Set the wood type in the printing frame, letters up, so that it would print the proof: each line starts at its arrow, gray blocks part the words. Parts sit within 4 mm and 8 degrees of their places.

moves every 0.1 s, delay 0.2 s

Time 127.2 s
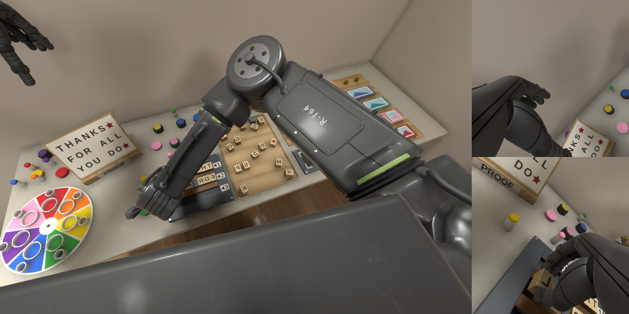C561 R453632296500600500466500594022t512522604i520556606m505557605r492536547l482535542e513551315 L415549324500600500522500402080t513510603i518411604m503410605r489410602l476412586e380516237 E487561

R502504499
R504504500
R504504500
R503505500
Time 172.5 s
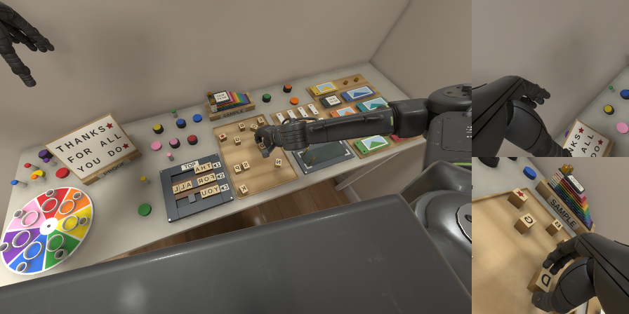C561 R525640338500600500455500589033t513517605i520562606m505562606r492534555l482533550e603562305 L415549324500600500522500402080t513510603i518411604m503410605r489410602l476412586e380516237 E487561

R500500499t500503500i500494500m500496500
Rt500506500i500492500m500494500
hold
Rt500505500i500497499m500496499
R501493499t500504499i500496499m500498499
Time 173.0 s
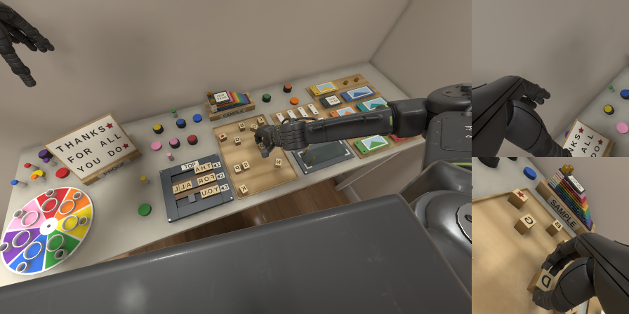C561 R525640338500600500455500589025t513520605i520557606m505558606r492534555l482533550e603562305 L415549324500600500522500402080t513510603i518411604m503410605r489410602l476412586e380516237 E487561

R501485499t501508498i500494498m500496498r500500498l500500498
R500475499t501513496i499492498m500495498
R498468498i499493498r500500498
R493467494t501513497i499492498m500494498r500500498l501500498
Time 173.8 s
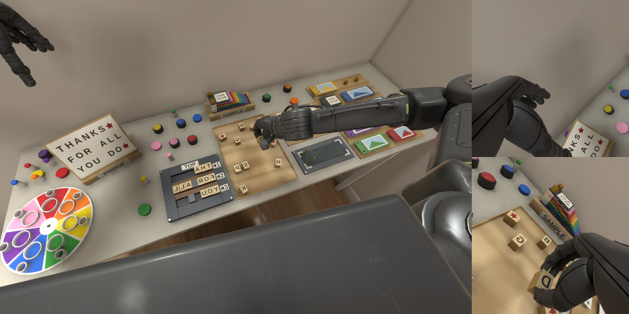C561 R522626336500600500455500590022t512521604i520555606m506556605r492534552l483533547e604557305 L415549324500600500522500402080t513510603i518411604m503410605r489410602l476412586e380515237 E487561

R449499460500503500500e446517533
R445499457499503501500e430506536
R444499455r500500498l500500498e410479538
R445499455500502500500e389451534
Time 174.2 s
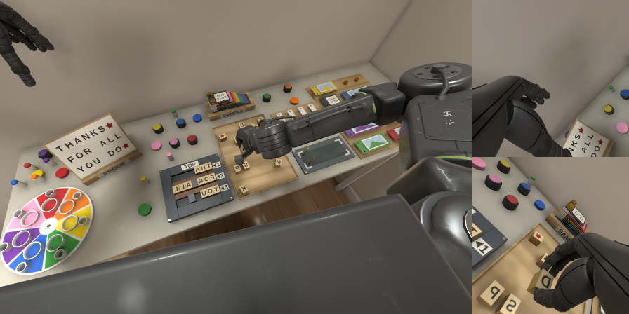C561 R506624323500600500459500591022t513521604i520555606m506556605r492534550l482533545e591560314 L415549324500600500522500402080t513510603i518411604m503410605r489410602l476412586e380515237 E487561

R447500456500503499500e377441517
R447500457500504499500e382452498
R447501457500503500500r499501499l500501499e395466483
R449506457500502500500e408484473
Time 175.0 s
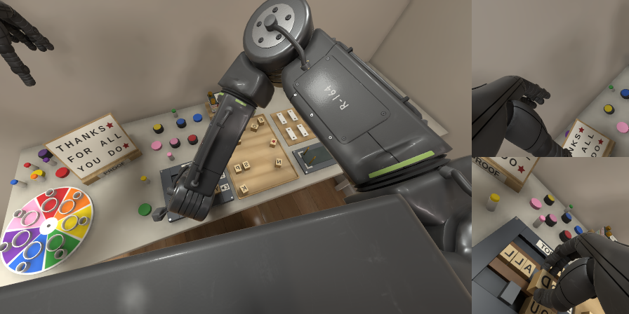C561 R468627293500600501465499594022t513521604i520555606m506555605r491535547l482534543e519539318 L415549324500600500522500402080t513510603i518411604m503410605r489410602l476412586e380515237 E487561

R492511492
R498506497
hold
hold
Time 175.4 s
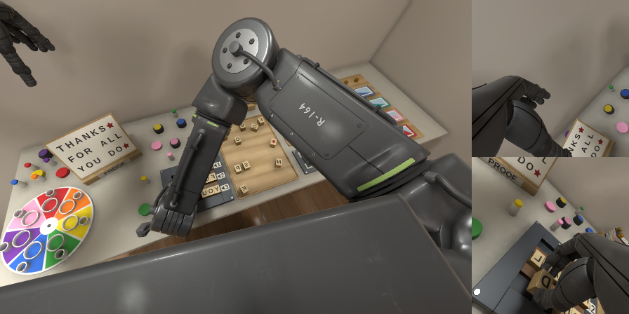C561 R461632288500600501466499594022t513521604i520555606m505556605r491536547l482535543e508543312 L415549324500600500522500402080t513510603i518411604m503410605r489410602l476412586e381515237 E487561

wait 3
R502499499
hold
R502500499500501500500
hold
hold
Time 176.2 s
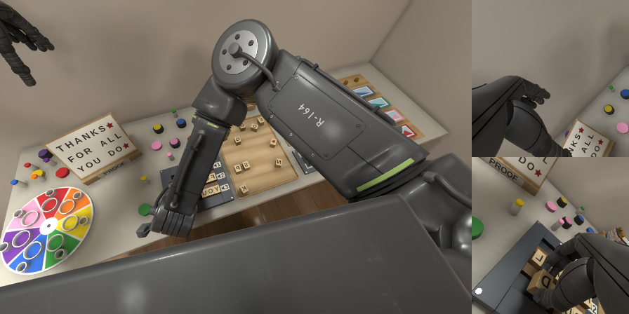C561 R461632288500600500466499594022t513521604i520555606m505555606r491536547l482535543e508544312 L415549324500600500522500402080t513510603i518411604m503410605r489410602l476412586e380515237 E487561

R501499499
hold
R501501500500501500500
R501503500500503500500e497500498
R501505500
R501505500
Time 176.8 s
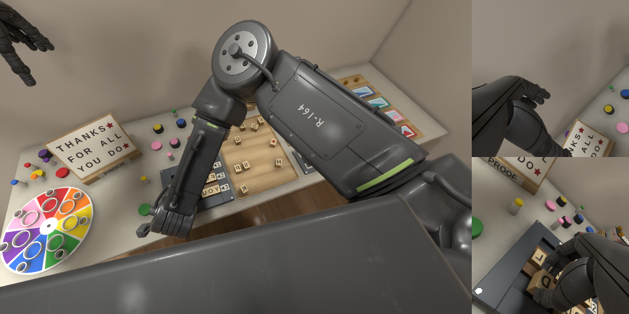C561 R461633288500600500467500594022t513521604i520555606m505555606r491536547l482535543e508544312 L415549324500600500522500402080t513510603i518411604m503410605r489410602l476412586e380515237 E487561

R502506500
R502506500
R502505500
R501505499
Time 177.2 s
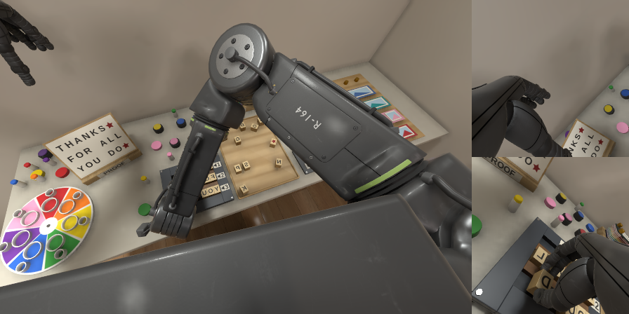C561 R461634288500600500469500595022t513521604i520555606m505555606r491536547l482535543e507545311 L415549324500600500522500402080t513510603i518411604m503410605r489410602l476412586e381515237 E487561

R502505499
R502506500
R504505501
R505503501
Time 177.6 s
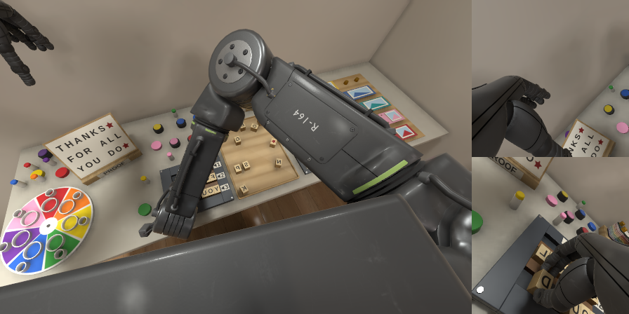C561 R461637288500600500469500595022t513521604i520555606m505555606r491536547l482535543e506547311 L415549324500600500522500402080t513510603i518411604m503410605r489410602l476412586e380515237 E487561

R507501501
R507500501
R508500501
R508499502
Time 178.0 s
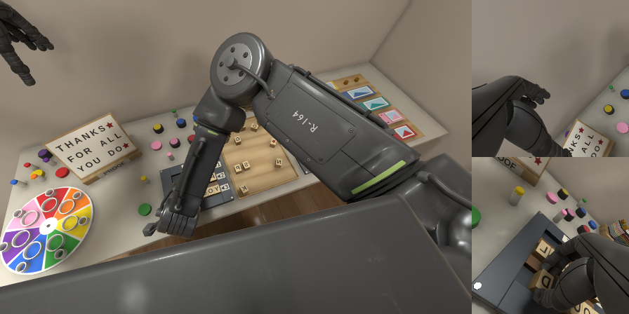C561 R463638289500600500469500595022t513521604i520555606m505555606r491536547l482535543e507547312 L415549324500600500522500402080t513510603i518411604m503410605r489410602l476412586e380515237 E487561

R508499502
R507499502
R507500501
R507500501
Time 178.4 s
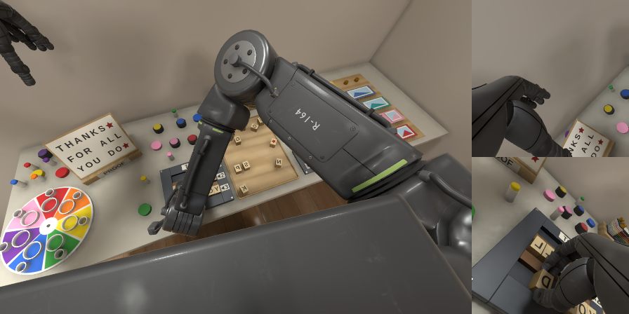C561 R465638289500600500469500595021t513521604i520555606m505556606r491536547l482535543e509547313 L415549324500600500522500402080t513510603i518411604m503410605r489410602l476412586e381515237 E487561

R505499501
hold
hold
hold
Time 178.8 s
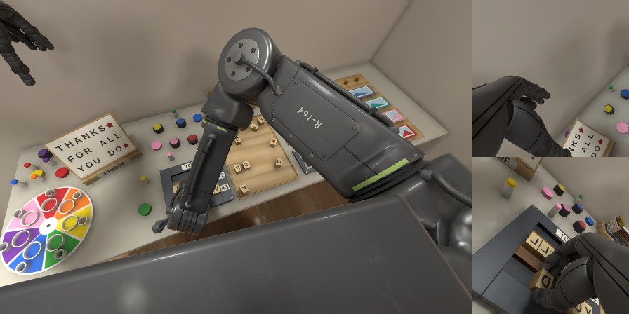C561 R467638290500600500469500595021t513521604i520555606m505556606r491536547l482535543e510547313 L415549324500600500522500402080t513510603i518411604m503410605r489410602l476412586e380515237 E487561

R501500499t502509498i499495499m500497499
R501501499t500502500i500499500m500499500
Rt500499500i500501500m500501500
R501499499t500498500i500501500m500502500
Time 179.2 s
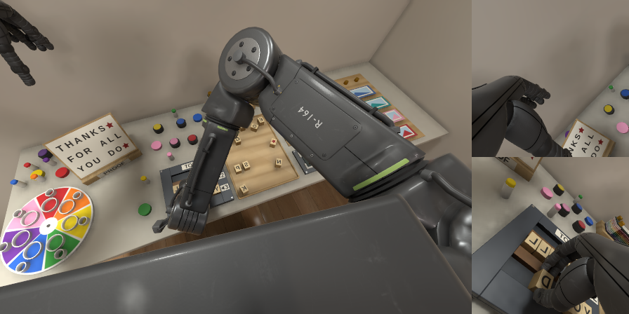C561 R467638290500600500469500595022t513521604i520555606m505556606r491536547l482535543e510547314 L415549324500600500522500402080t513510603i518411604m503410605r489410602l476412586e380515237 E487561

R501494499t500498500i500502500m500502500
R501488500t500498500i500503500m500503500
R502479501t500496500i500506500m500505500r500500501l500500501e505484502
R504473503500499500500t500498500r500499505l501497503e509478504
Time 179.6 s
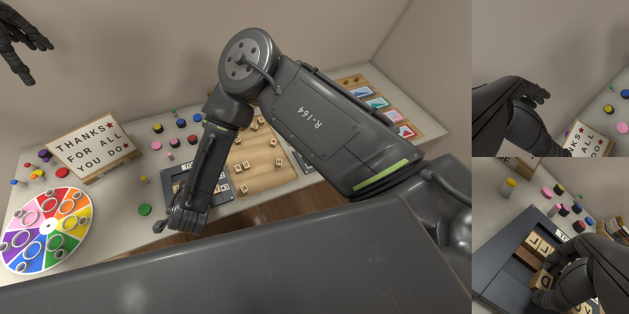C561 R467638290500600500469500595026t513519605i520557606m505558606r491536547l482535543e510547314 L415549324500600500522500402080t513510603i518411604m503410605r489410602l476412586e380515237 E487561

R509472510500496500500i500503500r500499504l500499503e522480511
R516476519500493500500t500501500l501498505e538487519
R526485532500489500500m500500499r500498503e554491523
R534493542500485500500r500498503e564485522
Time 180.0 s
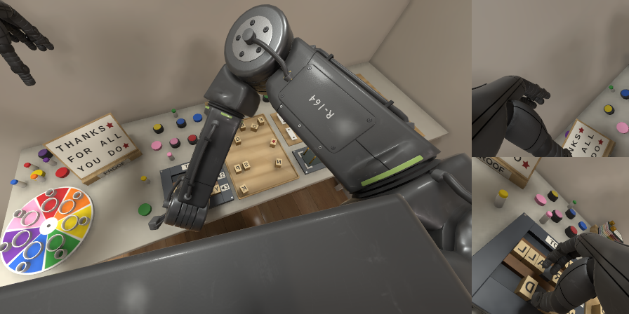C561 R468630292500600500467500595033t513516605i520562606m505562606r492535550l482533545e514540316 L415549324500600500522500402080t513510603i518411604m503410605r489410602l476412586e381515237 E487561

R540497550500482500500e578488519
R543499553500481500500i500499499r500500502l500500501e590494514
R544499555500480500500l500500501e601507506
R545500556500480500500l500500501e601515495
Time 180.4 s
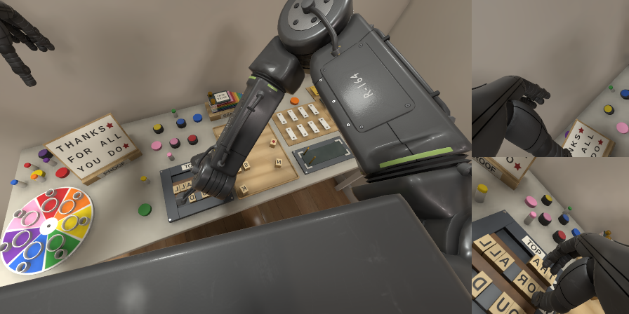C561 R478626305500600500452500588033t513517605i520562606m505562605r492533553l482533549e536536323 L415549324500600500522500402080t513510603i518411604m503410605r489410602l476412586e380515237 E487561

R546500557500480500500r500501501e595517485
R546500558501480501500e578513479
R545500557500480500500e558505479
R543502554500481500500e538498483
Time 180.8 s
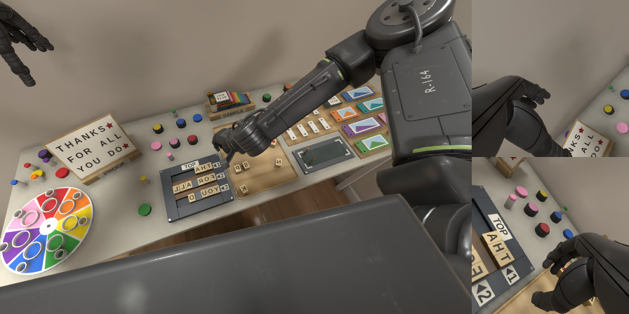C561 R494626326500600499432501573032t513517605i520561605m505562605r492533555l482533550e571539323 L415549324500600500522500402080t513510603i518411604m503410605r489410602l476412586e380515237 E487561

R534503544501485501500e519493490
R524504533501488501500e504492497
R518506524501491500500
R516507520500492500500e485484505
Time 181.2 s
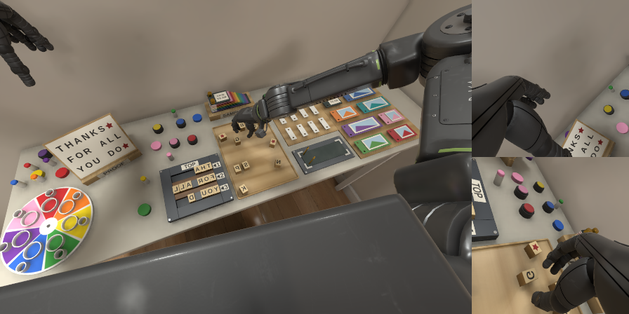C561 R509627345500600499417501555032t513517605i520561605m505562605r492534555l482533550e587539317 L415549324500600500522500402080t513510603i518411604m503410605r489410602l476412586e380515237 E487561

R517509522501492500500e491497504
R518513525502492500500
R516515522501493500500
R513515513500495500500
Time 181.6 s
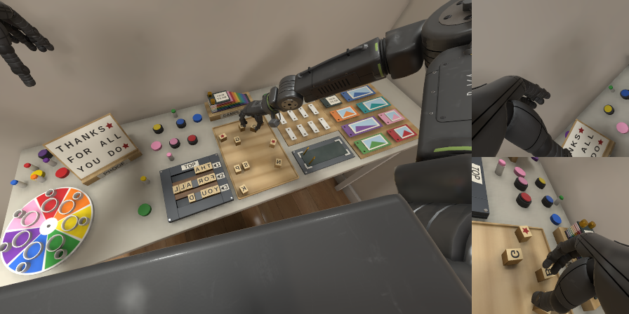C561 R515630354500600499411500546032t513517605i520561605m505562605r492534555l482533550e585536318 L415549324500600500522500402080t513510603i518411604m503410605r489410602l476412586e380515237 E487561

R508510505
hold
hold
hold
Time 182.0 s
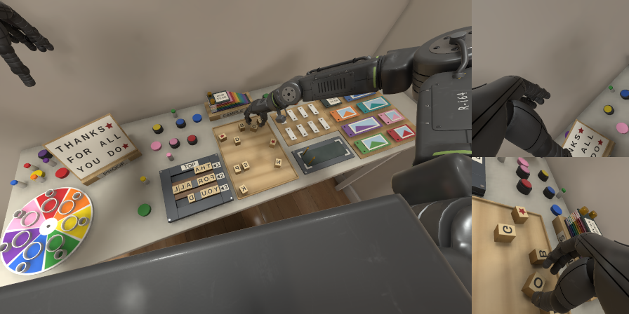C561 R520635360500600499408500540032t513517605i520561605m505562605r492534555l482533550e589548316 L415549324500600500522500402080t513510603i518411604m503410605r489410602l476412586e379515237 E487561

hold
hold
hold
hold
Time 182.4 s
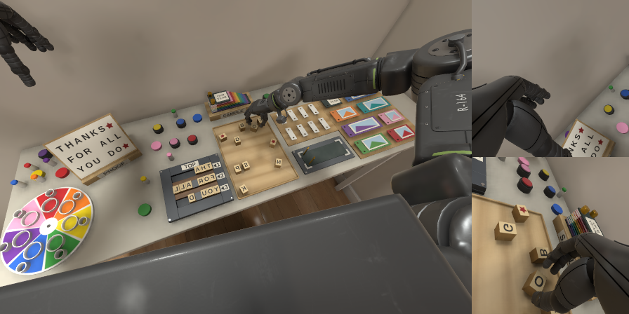C561 R520635360500600500408500540032t513517605i520561605m505562605r492534555l482533550e590548316 L415549324500600500522500402080t513510603i518411604m503410605r489410602l476412586e380515237 E487561

R499499499
hold
R499499499
hold
hold
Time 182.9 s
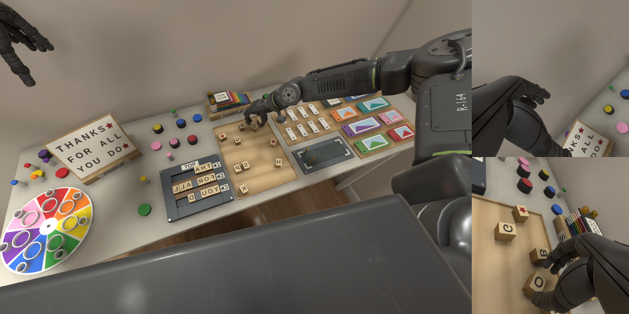C561 R520635360500600500408500540032t513517605i520561605m505562605r492534555l482533550e590548316 L415549324500600500522500402080t513510603i518411604m503410605r489410602l476412586e380515237 E487561

R500500499
R499503499500499500500e501508500 Le500500501
R499505499e501511499
R499506499e501511499
R500506500
R500506499
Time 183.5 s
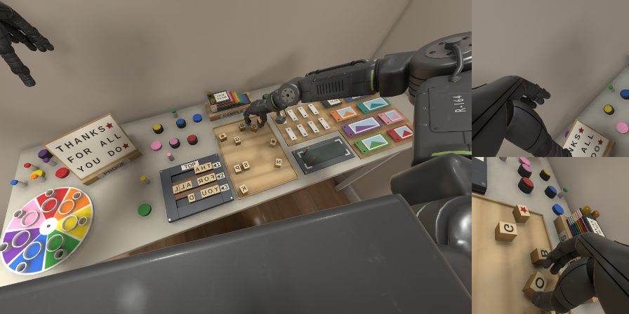C561 R519636360500600500408500539032t513517605i520561605m505562605r492534555l482533550e590550316 L415549324500600500522500402080t513510603i518411604m503410605r489410602l476412586e380516237 E487561

R500506499
R500505498
hold
hold
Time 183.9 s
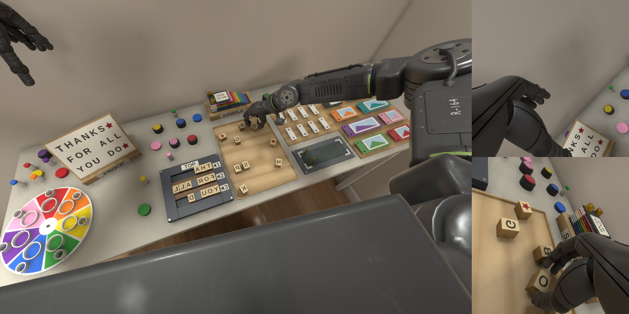C561 R519638360500600500408500539032t513517605i520561605m505562605r492534555l482533550e589552316 L415549324500600500522500402080t513510603i518411604m503410605r489410602l476412586e380515237 E487561

hold
Rt500503499i500498500m500498500
R500500500t500506499i500496500m500496500
Rt500505500
R500499499i500496500m500496500
R500492499t500498500i500496500m500496500
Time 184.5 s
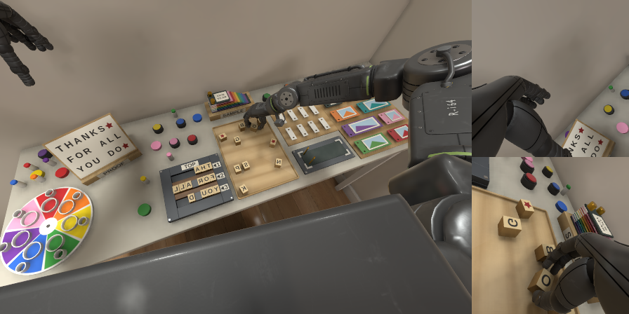C561 R519639360500600500408500539028t513519604i520560605m505561605r492534555l482533550e589552316 L415549324500600500522500402080t513510603i518411604m503410605r489410602l476412586e380515237 E487561

R501485499t500502500i499499500m500499500
R500475499t500508498i499498499m500499499r500500499l500500499
R499468497500499500500t501514497i499498499m500498499r500500497l501500498
R495467493500495500500t501512497i499496499m500497499
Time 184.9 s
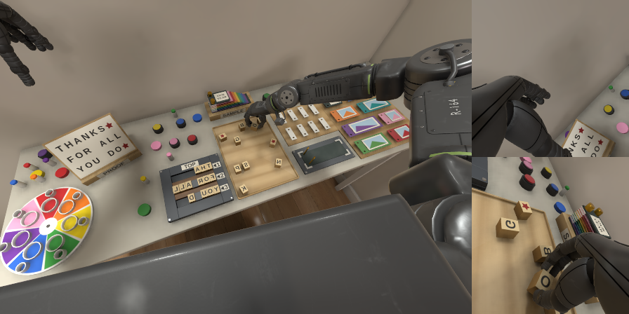C561 R519637360500600500408500539024t513519605i520556605m505557605r492534555l482533550e590551316 L415549324500600500522500402080t513510603i518411604m503410605r489410602l476412586e380515237 E487561

R491471486500489500500i499494499m500494499l501501498
R483481477500480500500m500494498r500500498l501500498
R476490468500472500500i500493499r500500498
R469497460500464500500r500500498l500500498e485512509
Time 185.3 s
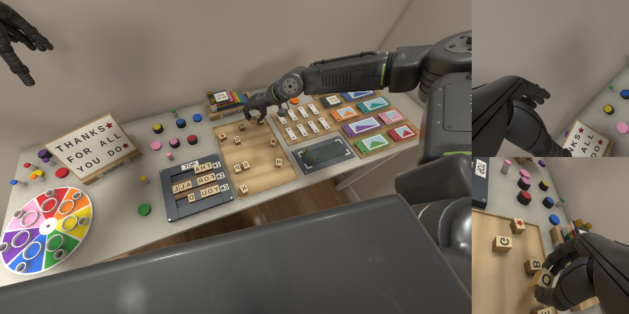C561 R518626359500600500406500534022t513523604i520558605m505558605r492534553l483533548e593546314 L415549324500600500522500402080t513510603i518411604m503410605r489410602l476412586e380515237 E487561

R465499455500460500500e480513511
R463499453499457500500r500500498l500500498e473512514
R463500452499457500500e468512515
R463500451499456501500e461513516
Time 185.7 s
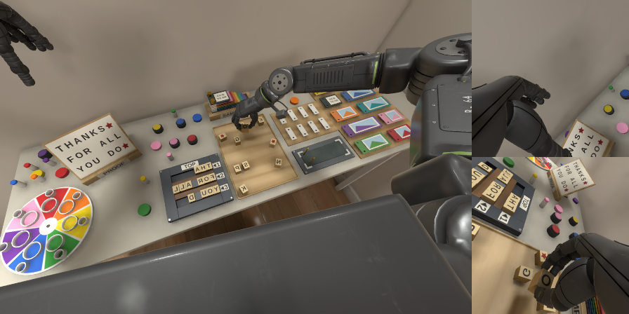C561 R507624346500600500400500494022t513523604i520557605m505557605r492534550l482533545e589550316 L415549324500600500522500402080t513510603i518411604m503410605r489410602l476412586e380515237 E487561

R462499451500456501500t501511497r500501498l500501499e457512515
R462499452500457501500e452511514
R463500452500457500500e444507513
R463500452499457500500
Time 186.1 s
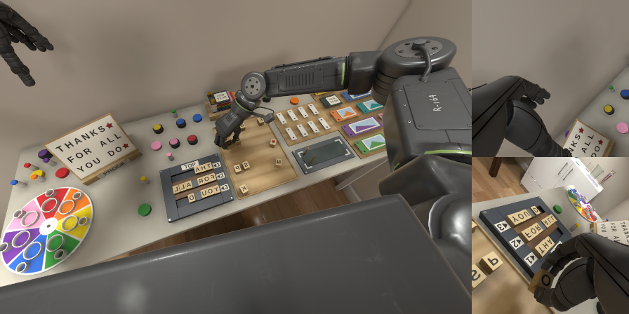C561 R494624329500600500418500442022t513523604i520557605m505557605r492534549l482533544e577554322 L415549324500600500522500402080t513510603i518411604m503410605r489410602l476412586e380515237 E487561

R463500452499457500500
R463500452500457500500r499501499l500501499
R464501452500458500500e431507495
R466506454500459500500e428505489
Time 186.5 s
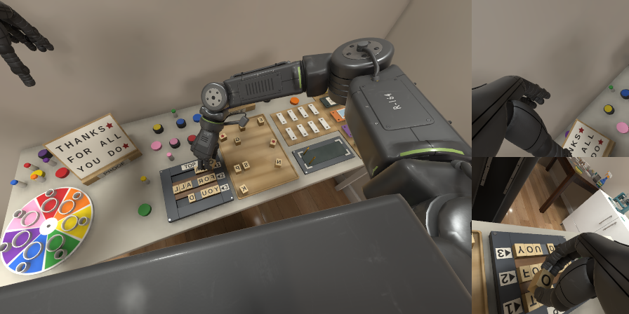C561 R480624311500600500460500408022t513523604i520557605m505557605r492534548l482534543e556557325 L415549324500600500522500402080t513510603i518411604m503410605r489410602l476412586e380515237 E487561

R468511457500462500500e433511483
R474515464500469500500e446519481
R480515473500477501500e460520482
R489513484500486501500
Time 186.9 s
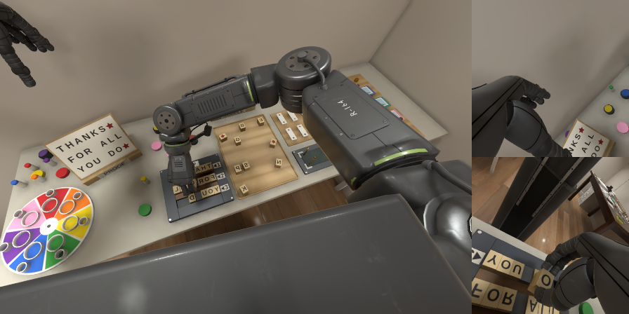C561 R467627295501600500511500401022t513523604i520557605m505557605r491535547l482535543e531560322 L415549324500600500522500402080t513510603i518411604m503410605r489410602l476412586e380516237 E487561

R495510492500492501500
R500506496
hold
R501500499
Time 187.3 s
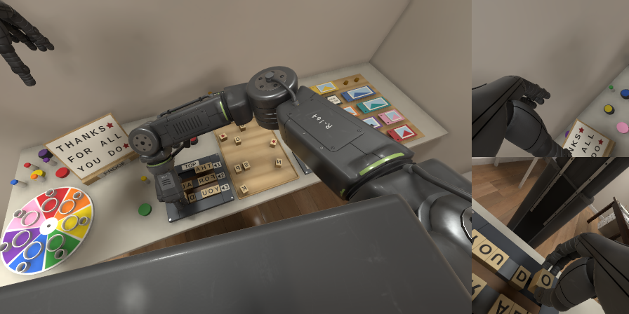C561 R462632288500600499533499406022t513523604i520557605m505557605r491535547l482535543e520565317 L415549324500600500522500402080t513510603i518411604m503410605r489410602l476412586e381515237 E487561

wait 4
R502500500
hold
hold
hold
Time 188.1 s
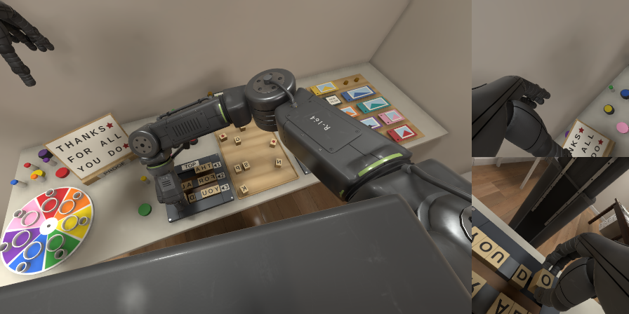C561 R462632288500600499534499406022t513523604i520557605m505557605r491535547l482535543e520565317 L415549324500600500522500402080t513510603i518411604m503410605r489410602l476412586e380515237 E487561

R502500499501500499500
R501501499501501497500
R500503499502502495500e490497496
R500505499
R501506500
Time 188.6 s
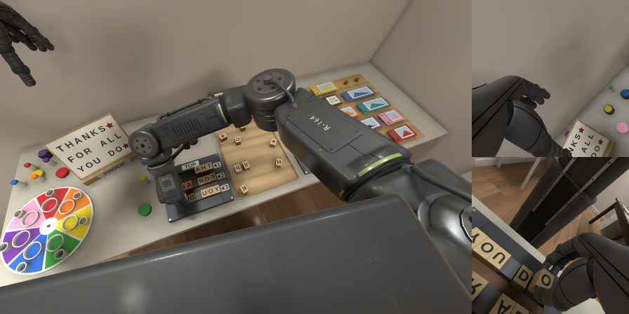C561 R462633288502600500534500406022t513523604i520557605m505557605r491535547l482535543e520566317 L415549324500600500522500402080t513510603i518411604m503410605r489410602l476412586e380515237 E487561

R502506500
R503506500
R503506500
R502505499
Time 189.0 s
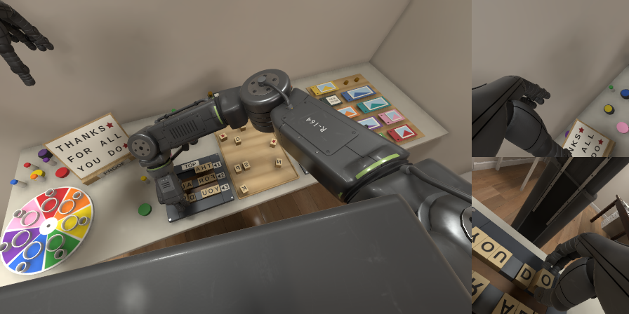C561 R462635288505600501532500405022t513523604i520557605m505557605r491535547l482535543e518565316 L415549324500600500522500402080t513510603i518411604m503410605r489410602l476412586e381515237 E487561

R502505499
R502506499
R502506500
hold
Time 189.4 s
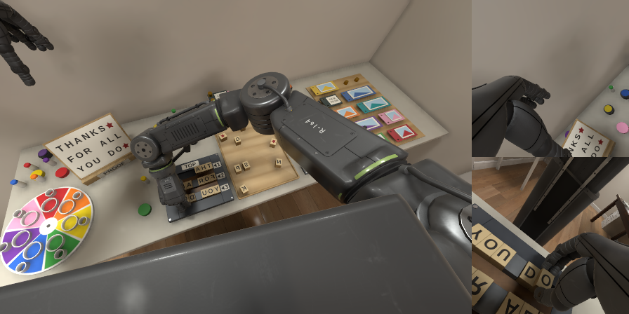C561 R462637288505600501532500405022t513523604i520557605m505557605r491535547l482535543e518567315 L415549324500600500522500402080t513510603i518411604m503410605r489410602l476412586e380515237 E487561

hold
hold
R501500499t501507499i499496499m500497500r500501500
Rt500502500i500499500m500499500r500501500
Rt500499500i500501500m500501500r500499500
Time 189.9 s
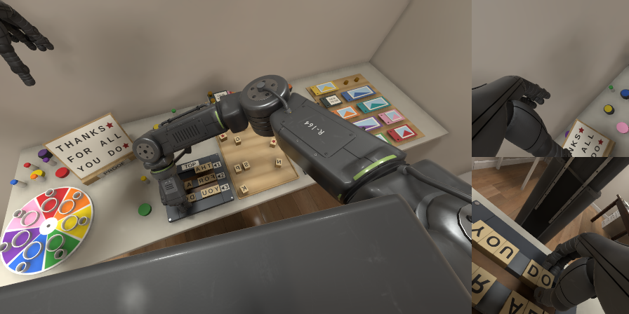C561 R463638288505600501532500405022t513523604i520557605m505557605r491535547l482535543e518568315 L415549324500600500522500402080t513510603i518411604m503410605r489410602l476412586e380515237 E487561

Rt500499500i500502500m500502500r500499500
R501495499t500498500i500502500m500502500
R502488499t500498500i500503500m500503500
R502479501500501500500t500497500
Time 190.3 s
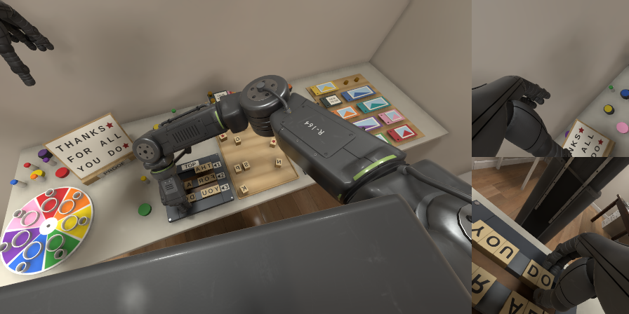C561 R462639288505600501532500405025t513521604i520558606m505559605r491535547l482535543e518568315 L415549324500600500522500402080t513510603i518411604m503410605r489410602l476412586e380515237 E487561

R503473504500503500500i500503500r500500503l500499501e505482507
R507472513500509500500t500498500r500499503l500498504e515483511
R512476524500516500500i500501500r500499506l500499503e527485514
R520484539499525501500l500500504e539482518
